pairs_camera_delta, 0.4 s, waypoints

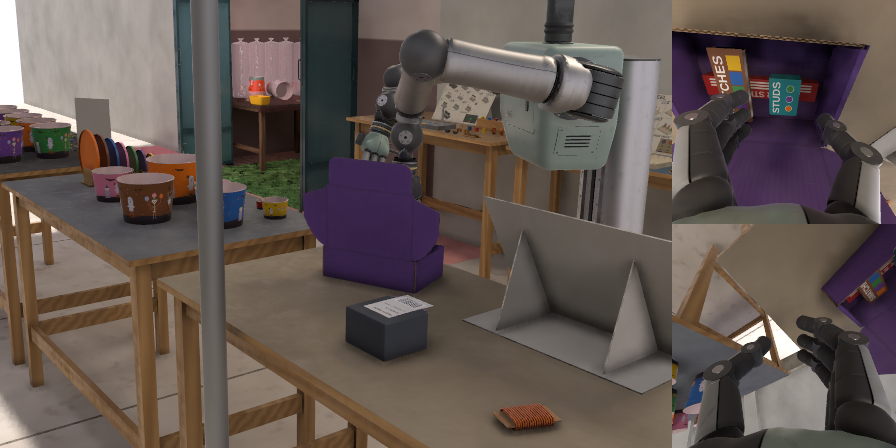R 71 -108 2202, -33 94 -6, 22 1 -98, 29, tips 0 -24 145, 23 23 147, 0 23 147, -23 23 147. L 154 22 1928, -5 98 21, 86 15 -49, 79, tips 0 49 145, 23 -47 146, 0 -48 147, -23 -48 147. Base. Camera 625, 1 -97 -25

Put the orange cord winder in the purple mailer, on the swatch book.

R: position x=+1 y=-1 z=+0 grip=-1 thumb thumb_x=+0 thumb_y=+0 thumb_z=+0 index index_x=+0 index_y=+1 index_z=-1 middle middle_x=+0 middle_y=+0 middle_z=+0 ring ring_x=+0 ring_y=+0 ring_z=+0 | L: position x=+16 y=-148 z=-63 rotation rx=-1.5 ry=+4.7 rz=+4.2 grip=+1 thumb thumb_x=+0 thumb_y=+0 thumb_z=+0 index index_x=+0 index_y=+0 index_z=+0 middle middle_x=+0 middle_y=+0 middle_z=+0 ring ring_x=+0 ring_y=+0 ring_z=+0 | base forward=+0 left=+0 turn_left=+0.0
